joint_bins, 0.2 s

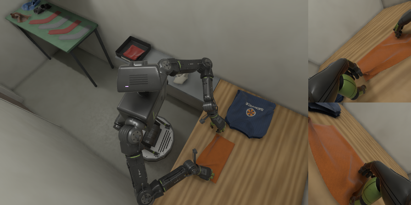R joints 42 48 -69 104 22 -54 57, 502 -191 18, 8 1 -100, 98 16 8, 69, tips 15 5 124, 21 89 125, 4 89 125, -13 89 122, -27 91 109. L joints 65 43 -87 113 31 -60 64, 488 97 97, 7 -5 -100, -95 31 -9, 25, tips 15 -27 124, 21 -67 125, 4 -67 125, -12 -67 122, -28 -68 109. Torso joints 445. Base. Camera 251 -325 1170, -21 38 -90, 92 39 -4

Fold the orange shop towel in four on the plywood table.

129 127 128 126 129 128 128 227 129 125 128 128 128 128 128 128 128 128 128 128 127 129 127 128 128 128 128 128 128 128 65 128 128 128 128 128 128 128 128 128 128 128 128 128 128 128 128 128 128 128
